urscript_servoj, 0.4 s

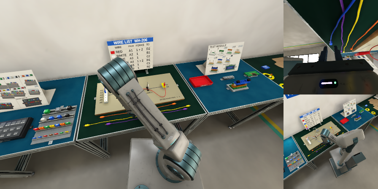R joints -54 47 -16 132 -42 41 -14, 346 54 894, 6 -74 -67, 100 9 0, 22. Torso joints 600. Base. Camera -1 153 1605, 62 2 -78, 3 -100 0
servoj([-0.9426, 0.8146, -0.2875, 2.3086, -0.7341, 0.7121, -0.2480])
rq_move(204)
set_torso([0.600])
set_base([0.000, 0.000, 0.0000])

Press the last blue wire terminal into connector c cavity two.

servoj([-0.9055, 0.8999, -0.3280, 2.3117, -0.7752, 0.6180, -0.2087])
rq_move(213)
